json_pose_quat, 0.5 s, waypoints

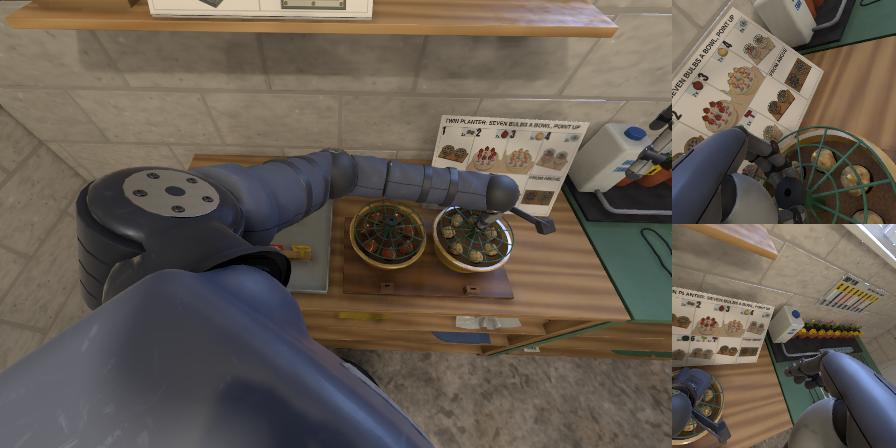R 554 -28 539, 0 0 -100, 100 0 0, 96, tips 15 -12 123, 21 106 124, 4 106 125, -13 107 122, -28 104 102. L 642 66 170, -1 0 -100, -100 -6 1, 24, tips 17 -25 124, 25 -64 125, 6 -65 125, -10 -43 56, -22 -42 51. Base. Head 46 57. Camera 99 50 762, 37 39 -84, 73 -69 0
{"right": {"position": [0.554, -0.028, 0.539], "rotation": [0.001, -0.707, -0.707, 0.000], "gripper": 0.096, "thumb": [0.015, -0.012, 0.123], "index": [0.021, 0.106, 0.124], "middle": [0.004, 0.106, 0.125], "ring": [-0.013, 0.107, 0.122], "little": [-0.028, 0.104, 0.102]}, "left": {"position": [0.642, 0.066, 0.170], "rotation": [0.002, 0.728, -0.686, -0.002], "gripper": 0.024, "thumb": [0.017, -0.025, 0.124], "index": [0.025, -0.064, 0.125], "middle": [0.006, -0.065, 0.125], "ring": [-0.010, -0.043, 0.056], "little": [-0.022, -0.042, 0.051]}, "base": [0.000, 0.000, 0.000], "head": [0.811, 1.000]}

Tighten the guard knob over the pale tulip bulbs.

{"right": {"position": [0.553, -0.028, 0.539], "rotation": [0.000, -0.707, -0.707, 0.000]}, "left": {"rotation": [0.001, 0.538, -0.843, 0.000], "gripper": 0.009, "thumb": [0.017, -0.055, 0.114], "index": [0.022, -0.049, 0.120], "middle": [0.006, -0.050, 0.119], "ring": [-0.011, -0.043, 0.056], "little": [-0.021, -0.041, 0.052]}, "head": [0.809, 1.000]}
